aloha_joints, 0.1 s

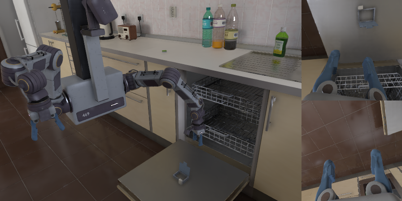R joints 161 -10 -46 89 -77 -69 32, 349 -301 928, 0 0 -100, 0 100 0, 72. L joints 108 11 -38 93 -33 -14 61, 351 426 539, 2 2 -100, -96 27 -1, 46. Torso joints 210. Base. Camera 1072 -380 1316, -74 52 -43, 60 80 -7
[1.889, 0.199, -0.659, 1.618, -0.573, -0.253, 1.061, 0.64, 2.811, -0.175, -0.808, 1.546, -1.340, -1.205, 0.566, 1.00, 0.210, 0.000, 0.000, 0.000]

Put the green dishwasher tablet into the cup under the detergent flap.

[2.027, 0.209, -0.788, 1.610, -0.655, -0.381, 0.895, 0.64, 2.812, -0.175, -0.808, 1.545, -1.340, -1.206, 0.567, 1.00, 0.210, 0.000, 0.000, -0.001]
